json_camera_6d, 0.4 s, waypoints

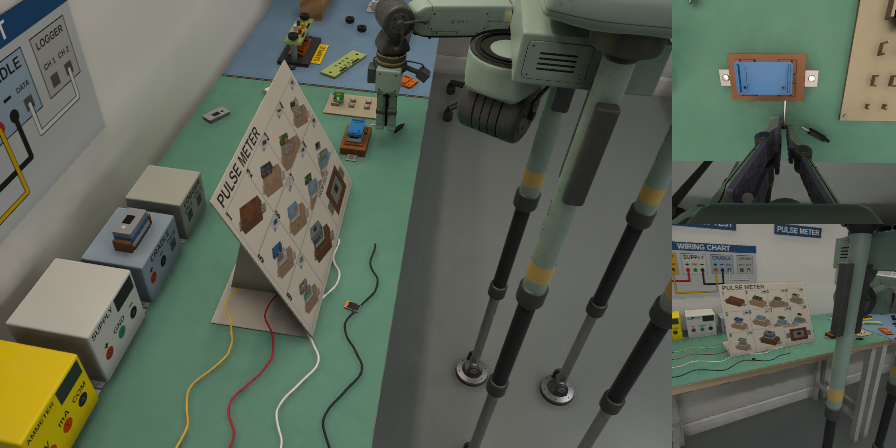R 115 -236 1337, -1 74 68, 19 -66 72, 6. Base. Camera 1550, 1 -73 -68
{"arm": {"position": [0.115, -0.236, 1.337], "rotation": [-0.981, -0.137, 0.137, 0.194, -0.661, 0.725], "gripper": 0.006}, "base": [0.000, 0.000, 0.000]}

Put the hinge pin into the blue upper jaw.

{"arm": {"position": [0.106, -0.236, 1.340], "rotation": [-0.985, -0.134, 0.110, 0.172, -0.663, 0.729], "gripper": 0.000}, "base": [0.000, 0.000, 0.000]}
